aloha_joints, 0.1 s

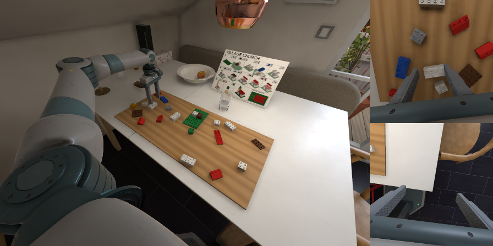R joints 136 60 -106 124 -58 98 -117, 420 -309 331, 0 0 -100, 0 -100 0, 128. L joints 94 69 -100 67 94 -84 -84, 588 674 73, 0 -1 -100, -99 -15 1, 64. Torso joints 595. Base. Head 38 43. Camera 119 53 575, 57 45 -69, 62 -78 0
[1.634, 1.207, -1.750, 1.171, 1.645, -1.470, -1.459, 0.50, 2.378, 1.047, -1.851, 2.172, -1.007, 1.703, -2.034, 1.00, 0.595, 0.000, 0.000, 0.000, 0.671, 0.755]

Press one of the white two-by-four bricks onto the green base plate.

[1.600, 1.217, -1.753, 1.133, 1.647, -1.432, -1.499, 0.50, 2.378, 1.046, -1.852, 2.172, -1.007, 1.703, -2.035, 1.00, 0.595, 0.000, 0.000, 0.000, 0.670, 0.755]
